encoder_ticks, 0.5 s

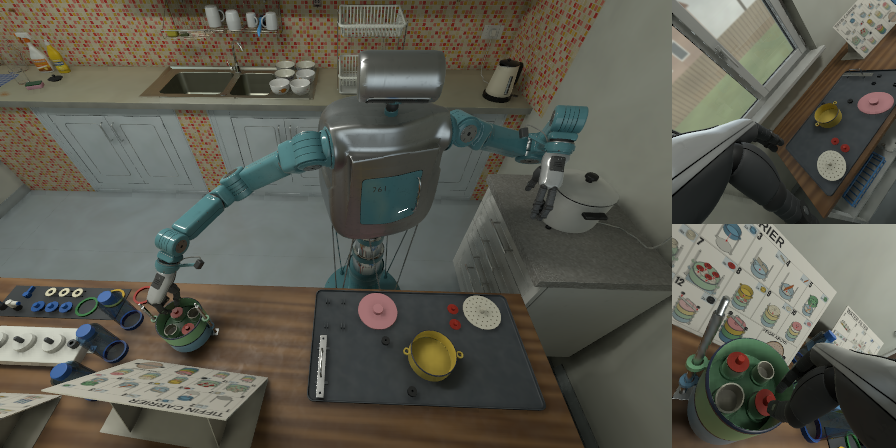R joints -35 46 54 83 55 -51 5, 227 -738 125, 3 -2 -100, 72 -69 4, 7, tips 15 31 124, 16 61 126, 7 45 63. L joints 15 67 32 136 94 -100 14, 320 340 401, 0 0 -100, -88 48 0, 96, tips 15 12 123, 21 -106 124, 4 -106 125. Torso joints 389. Base. Camera 779 -350 991, -65 17 -74, 25 97 0
1649,2573,2658,2991,2668,1465,2103,7,15,31,124,16,61,126,7,45,63,2216,2811,2411,3593,3118,906,2202,96,15,12,123,21,-106,124,4,-106,125,389,0,0,2048

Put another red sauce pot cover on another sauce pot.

1511,2416,2786,3195,2725,1427,2036,7,16,32,124,15,63,126,7,43,71,2215,2810,2409,3593,3116,907,2201,96,15,12,123,21,-106,124,4,-106,125,390,0,0,2048
